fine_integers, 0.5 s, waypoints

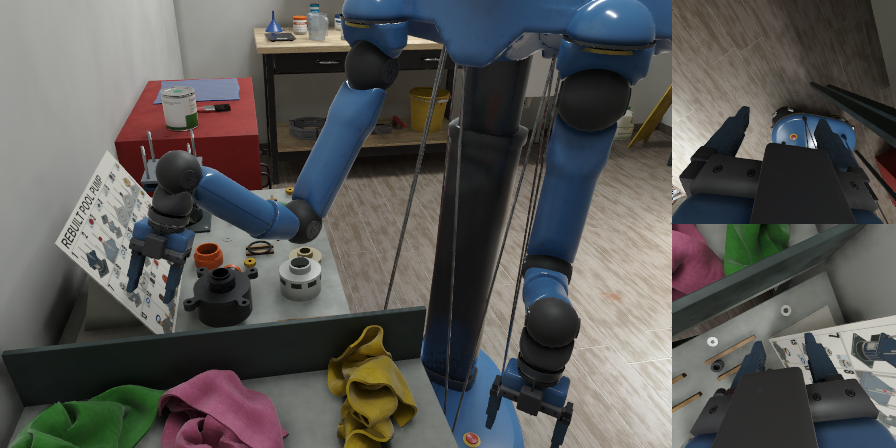R 598 -381 158, 37 -12 -92, 38 -88 27, 57. L 408 265 -9, 12 2 -99, 0 -100 -2, 94. Base. Camera 1057 275 724, -74 -44 -50, -51 86 1
59802,-38085,15774,28247,6449,5023,5703,40849,26468,-892,-31163,28,-1811,9400,0,0,0

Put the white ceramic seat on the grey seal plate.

59822,-38088,15039,28289,6316,5015,5703,40874,26466,-1718,-31164,26,-1804,9400,9,11,7
